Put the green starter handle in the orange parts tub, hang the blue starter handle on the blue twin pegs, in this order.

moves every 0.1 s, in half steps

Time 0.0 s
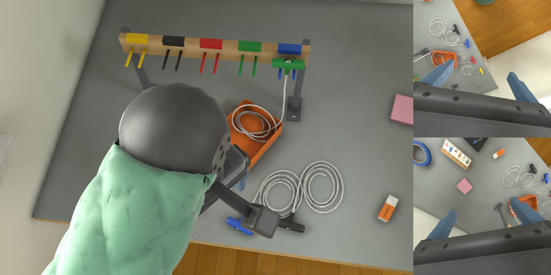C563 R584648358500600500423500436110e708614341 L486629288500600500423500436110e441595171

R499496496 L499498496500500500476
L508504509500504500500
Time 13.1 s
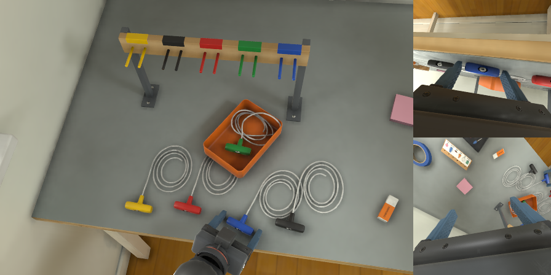C563 R584648358500600500423500436110e708615341 L497736314541561568414500552080e416686166

L501496498500500500460
L501498498500500500490
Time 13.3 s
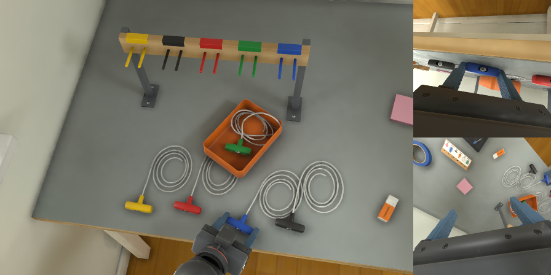C563 R584648358500600500423500436110e708615341 L497736314541561568414500552064e416686166

L499498497500500500490
L499498497500498500490
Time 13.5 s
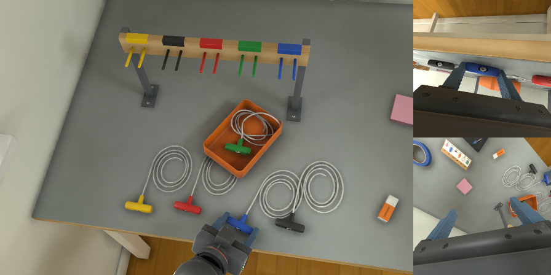C563 R584648358500600500423500436110e708615341 L497736314541561567414500552064e416686166

hold
L501496496
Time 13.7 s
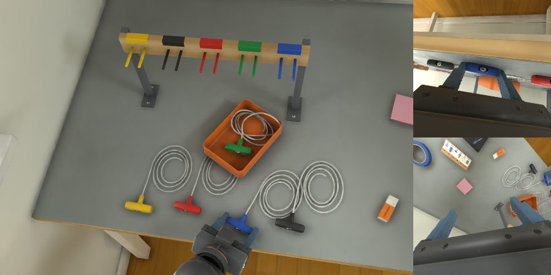C563 R584648358500600500423500436110e708615341 L497736314541561568414500551064e416686166

hold
hold
L501498498
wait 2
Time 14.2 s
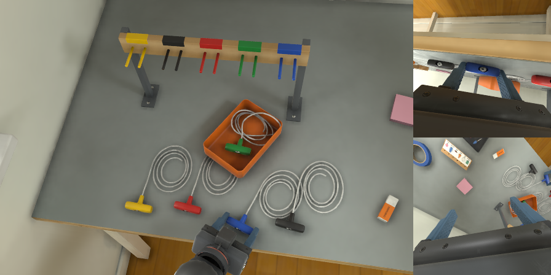C563 R584648358500600500423500436110e708615341 L497736314541561568414500551064e416686166

hold
L501472496495498503500
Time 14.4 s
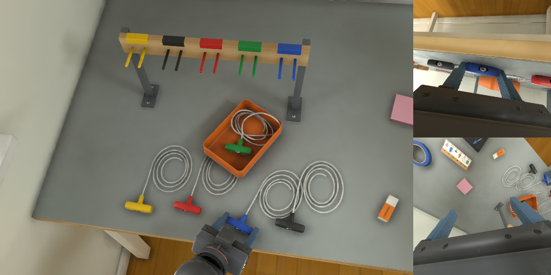C563 R584648358500600500423500436110e708615341 L497736314540562567414501551064e416686166

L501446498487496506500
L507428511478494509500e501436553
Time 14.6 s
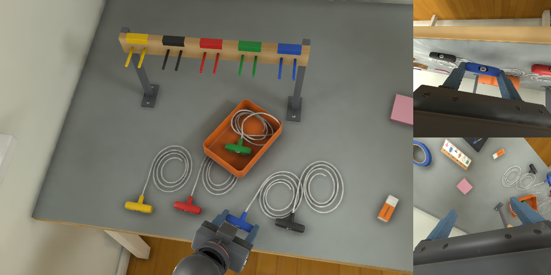C563 R584647358500600500423500436110e708615341 L497729314537567564413501549064e416682168

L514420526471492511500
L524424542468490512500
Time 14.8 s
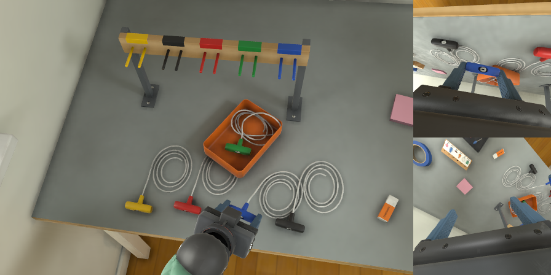C563 R584647358500600500423500436110e708614341 L499720318532575557411503546064e416673176

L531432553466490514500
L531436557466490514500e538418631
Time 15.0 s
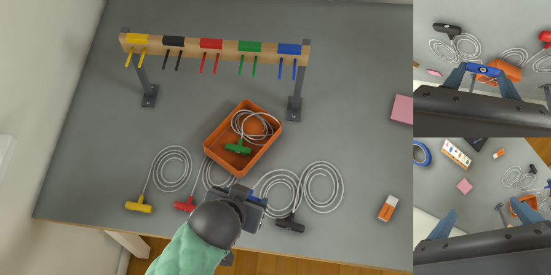C563 R584648358500600500423500436110e708614341 L503714324527584548410505542064e419665188

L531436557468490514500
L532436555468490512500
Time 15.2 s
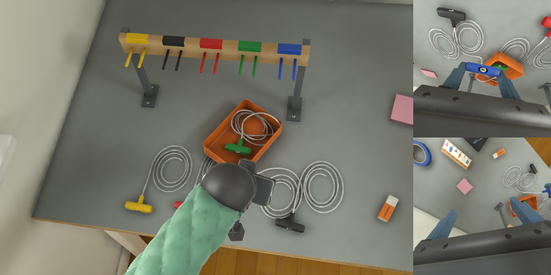C563 R584648358500600500423500436110e708614341 L506707331521590538408505538064e423655201

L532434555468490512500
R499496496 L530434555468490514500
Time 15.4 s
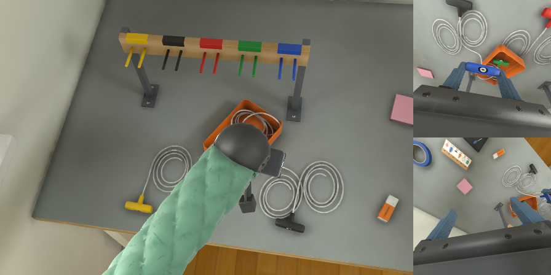C563 R584648358500600500423500436110e708614341 L510700337515595527406506534064e430648214

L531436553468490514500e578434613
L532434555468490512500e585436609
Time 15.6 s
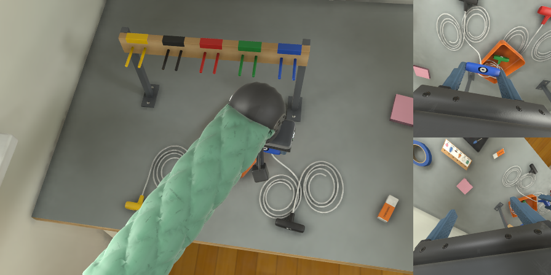C563 R584648358500600500423500436110e708614341 L513693343510598515405505530064e437640225

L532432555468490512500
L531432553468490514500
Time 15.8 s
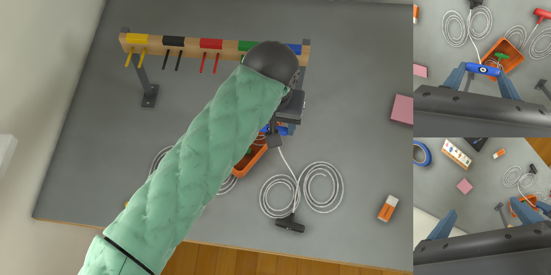C563 R584648358500600500423500436110e708614341 L516686350505600503403504526064e447633236

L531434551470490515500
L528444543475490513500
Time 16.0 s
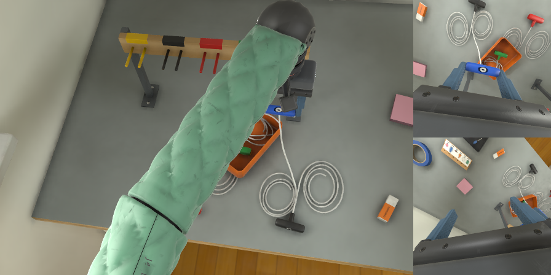C563 R584648358500600500423500436110e707614341 L520680356500600492402502522064e457628246

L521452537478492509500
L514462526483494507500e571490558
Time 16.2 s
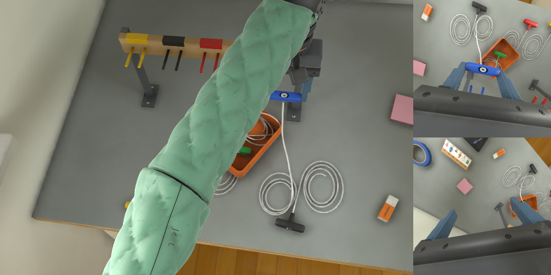C563 R584648358500600500423500436110e707614341 L522675360498599483402501519064e466625253

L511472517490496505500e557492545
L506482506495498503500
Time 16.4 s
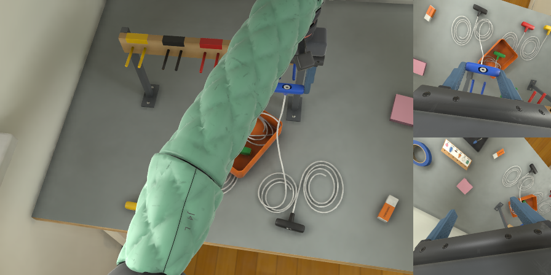C563 R584648358500600500423500436110e707614341 L523673362496598480402500517064e471623256

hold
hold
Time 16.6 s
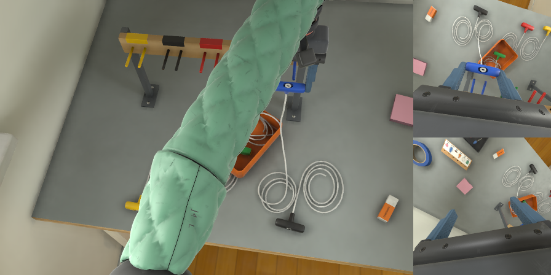C563 R584647358500600500423500436110e707614341 L523672362496598479402500517064e472623257

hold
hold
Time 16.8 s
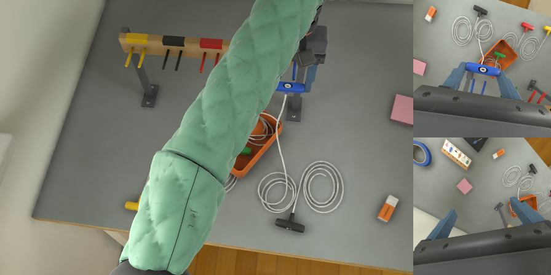C563 R584648358500600500423500436110e707614341 L523673362496598480402500517064e472623257

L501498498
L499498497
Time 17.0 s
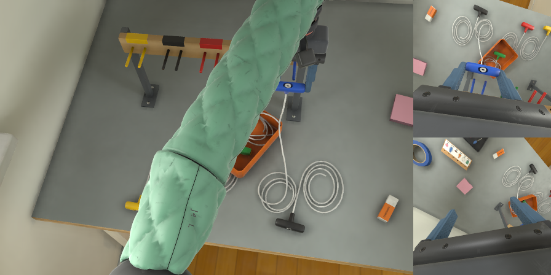C563 R584648358500600500423500436110e707614341 L523673362496598480402500517064e472623257

hold
hold
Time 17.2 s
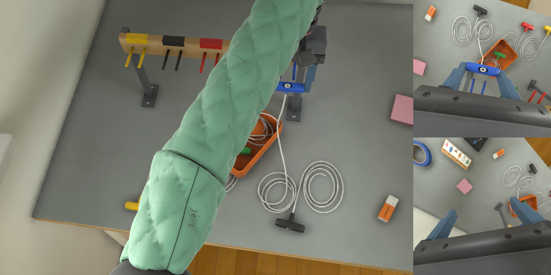C563 R584648358500600500423500436110e707614341 L523673362496598480402500517064e472623257

hold
L504498514
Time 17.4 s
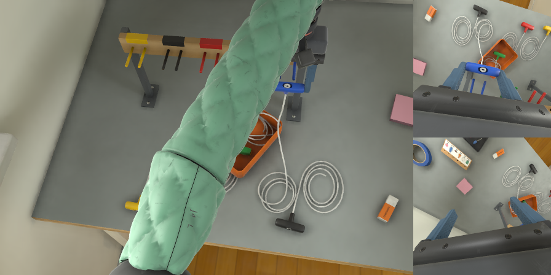C563 R584648358500600500423500436110e707614341 L523673362496598480401500517064e472623257

L507500534
L509502543
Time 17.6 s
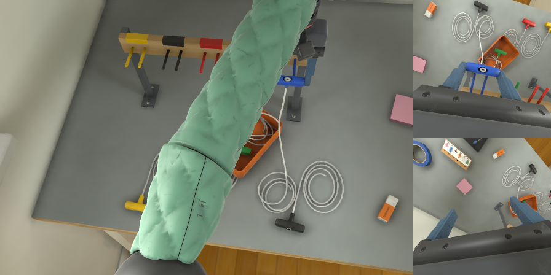C563 R584647358500600500423500436110e707614341 L524673367497598479401500517064e475624260

L510500546
L507500542
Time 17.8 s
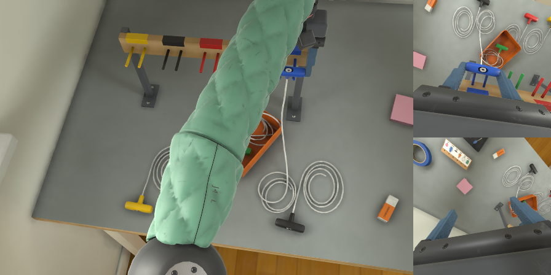C563 R584648358500600500423500436110e707614341 L525674373497598479401500517064e479626264

L505502535
L504508520e538516530
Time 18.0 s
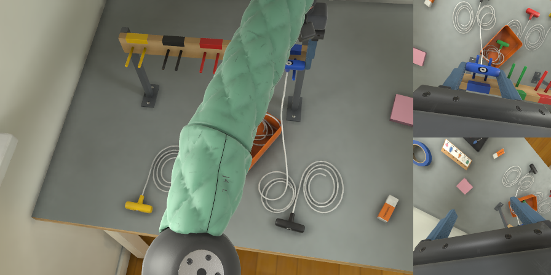C563 R584648358500600500423500436110e707614341 L525674376497598479401500517064e483627267

L502512507
L500506500
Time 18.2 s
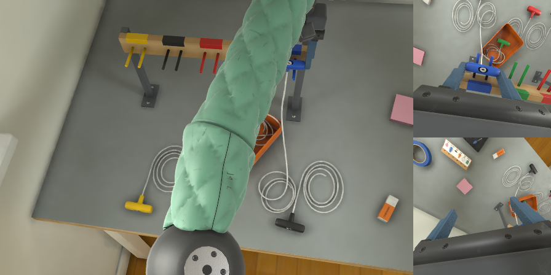C563 R584648358500600500423500436110e707614341 L525676377496598479402500517064e484627268

L499500497
hold
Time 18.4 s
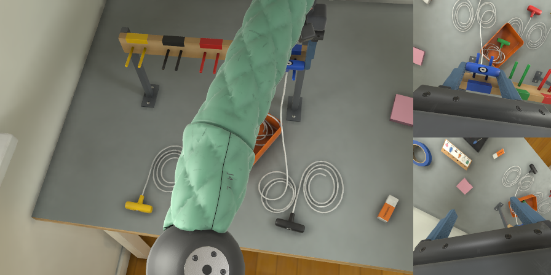C563 R584648358500600500423500436110e707614341 L525676377496598480402500517064e484627268

hold
L499498496500500500518
hold
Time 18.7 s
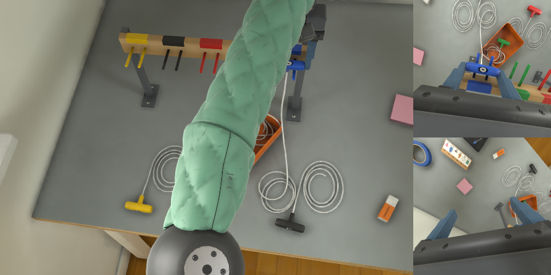C563 R584648358500600500423500436110e707614341 L525676377496598479402500517067e484627268

L499496497
hold
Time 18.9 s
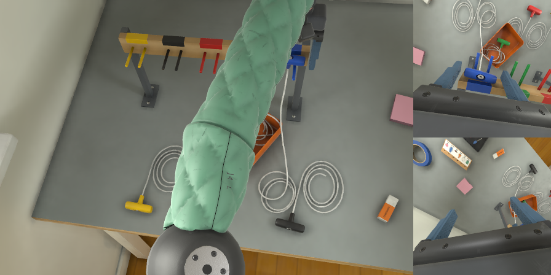C563 R584648358500600500423500436110e707614341 L525676377496598479402500517082e484628268

L500490494
L499468485502500501500
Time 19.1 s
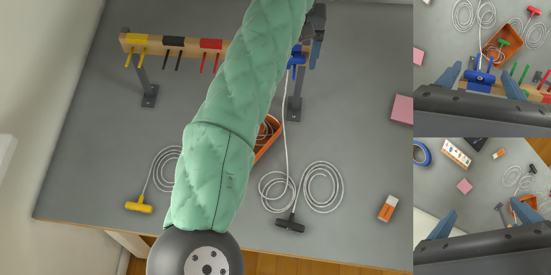C563 R584648358500600500423500436110e707614341 L525675377496598480402500517082e484627268

L496450473506500500500
L492448455518500496500
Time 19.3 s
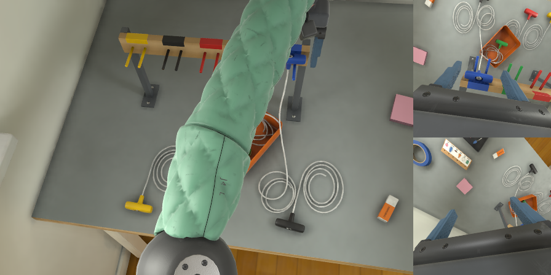C563 R584648358500600500423500436110e707614341 L525669374496599483402499517082e482624265

L488458441527500494500e426478437
L486468440529500495500e430482438
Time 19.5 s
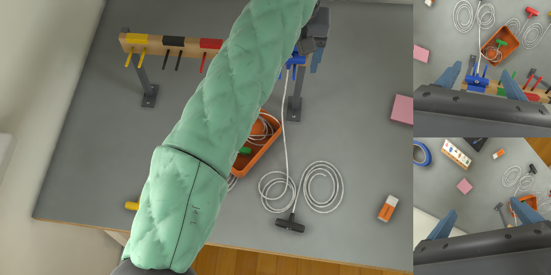C563 R584647358500600500423500436110e707614341 L523666367498600495402499517082e473621257

L491474451525500494500e443492449
L496482467518500496500
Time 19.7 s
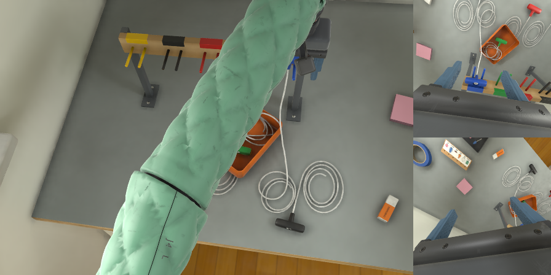C563 R584647357500600500423500436110e707614341 L522663363500600504402499517082e466618249

L499490478511500498500
L500494487505500497500
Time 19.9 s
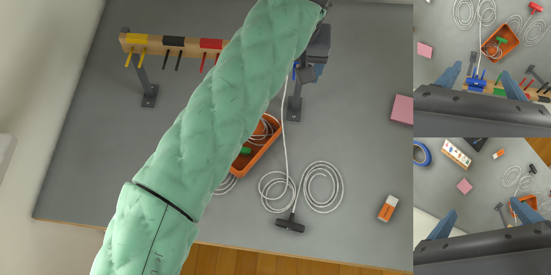C563 R584648358500600500423500436110e708614341 L523663361500600507402499517082e463618246

hold
R499496496
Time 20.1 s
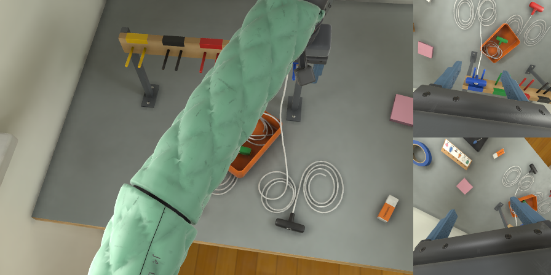C563 R584648358500600500423500436110e707614341 L523663361501600507402500517082e462618245

hold
hold
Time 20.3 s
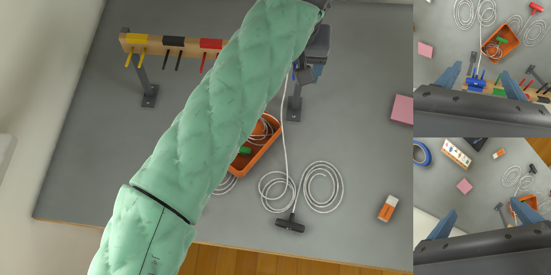C563 R584648358500600500423500436110e707614341 L522662361501600507401500517082e462618245

hold
hold
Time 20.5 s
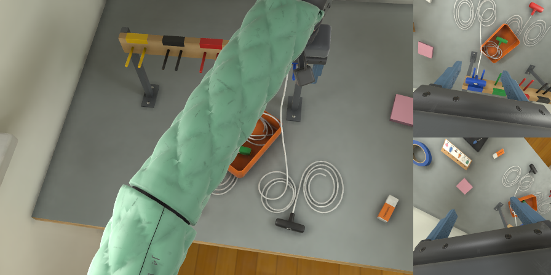C563 R584648358500600500423500436110e707614341 L522662361501600507401500517082e462618245

hold
L501496496
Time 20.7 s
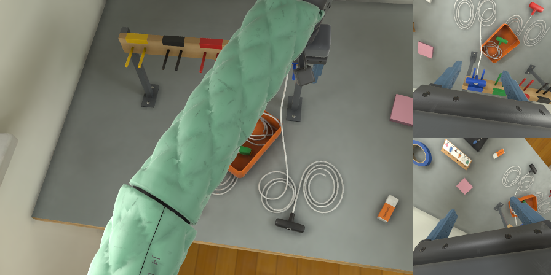C563 R584648358500600500423500436110e707614341 L522662361501600507402500517082e462618245

R499496496
hold
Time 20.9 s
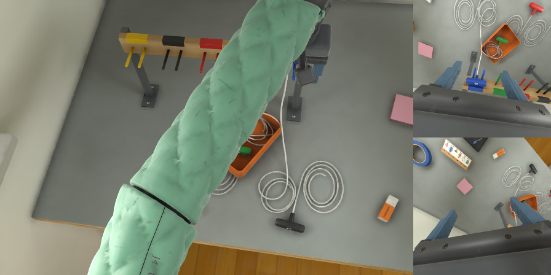C563 R584648358500600500423500436110e707614341 L523662361501600507402500517082e462618245

done
